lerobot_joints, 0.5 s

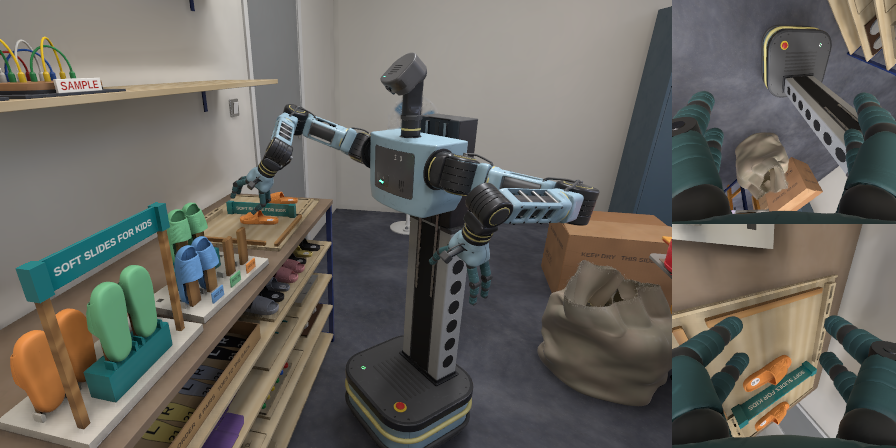R joints 120 41 -117 110 -105 94 -72, 522 -257 188, 37 -50 -78, 59 -53 61, 67, tips 18 -42 131, 19 41 131, -19 42 131, -19 -42 131. L joints 103 118 -94 123 -68 105 -78, 242 414 137, -13 -37 -92, 6 -93 36, 112, tips 19 66 131, 19 -66 131, -19 -66 131, -19 66 131. Torso joints 658. Base. Camera 895 975 594, -47 -80 -37, -86 51 -2
{"right_j1.pos": 120.5, "right_j2.pos": 41.0, "right_j3.pos": -117.0, "right_j4.pos": 109.6, "right_j5.pos": -105.0, "right_j6.pos": 94.3, "right_j7.pos": -72.2, "right_grip.pos": 60, "right_thumb_x.pos": 18.5, "right_thumb_y.pos": -42.1, "right_thumb_z.pos": 131.1, "right_index_x.pos": 18.6, "right_index_y.pos": 41.5, "right_index_z.pos": 131.2, "right_middle_x.pos": -18.6, "right_middle_y.pos": 41.6, "right_middle_z.pos": 131.2, "right_ring_x.pos": -18.6, "right_ring_y.pos": -41.5, "right_ring_z.pos": 131.2, "left_j1.pos": 103.4, "left_j2.pos": 118.2, "left_j3.pos": -94.2, "left_j4.pos": 122.9, "left_j5.pos": -68.2, "left_j6.pos": 104.9, "left_j7.pos": -77.9, "left_grip.pos": 100, "left_thumb_x.pos": 18.6, "left_thumb_y.pos": 66.1, "left_thumb_z.pos": 131.0, "left_index_x.pos": 18.6, "left_index_y.pos": -66.1, "left_index_z.pos": 131.0, "left_middle_x.pos": -18.6, "left_middle_y.pos": -66.1, "left_middle_z.pos": 131.0, "left_ring_x.pos": -18.6, "left_ring_y.pos": 66.1, "left_ring_z.pos": 131.0, "t1.pos": 657.7, "forward.pos": 0.0, "left.pos": 0.0, "turn_left.pos": 0.0}

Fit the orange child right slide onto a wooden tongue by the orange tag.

{"right_j1.pos": 122.4, "right_j2.pos": 69.6, "right_j3.pos": -116.0, "right_j4.pos": 105.4, "right_j5.pos": -92.4, "right_j6.pos": 92.7, "right_j7.pos": -104.8, "right_grip.pos": 61, "right_thumb_x.pos": 18.5, "right_thumb_y.pos": -42.2, "right_thumb_z.pos": 131.1, "right_index_x.pos": 18.6, "right_index_y.pos": 41.8, "right_index_z.pos": 131.2, "right_middle_x.pos": -18.6, "right_middle_y.pos": 42.5, "right_middle_z.pos": 131.2, "right_ring_x.pos": -18.6, "right_ring_y.pos": -41.9, "right_ring_z.pos": 131.2, "left_j1.pos": 103.4, "left_j2.pos": 118.0, "left_j3.pos": -94.2, "left_j4.pos": 122.8, "left_j5.pos": -68.2, "left_j6.pos": 104.9, "left_j7.pos": -77.9, "left_grip.pos": 100, "left_thumb_x.pos": 18.6, "left_thumb_y.pos": 66.1, "left_thumb_z.pos": 131.0, "left_index_x.pos": 18.6, "left_index_y.pos": -66.1, "left_index_z.pos": 131.0, "left_middle_x.pos": -18.6, "left_middle_y.pos": -66.1, "left_middle_z.pos": 131.0, "left_ring_x.pos": -18.6, "left_ring_y.pos": 66.1, "left_ring_z.pos": 131.0, "t1.pos": 657.6, "forward.pos": 0.1, "left.pos": 0.1, "turn_left.pos": 0.0}
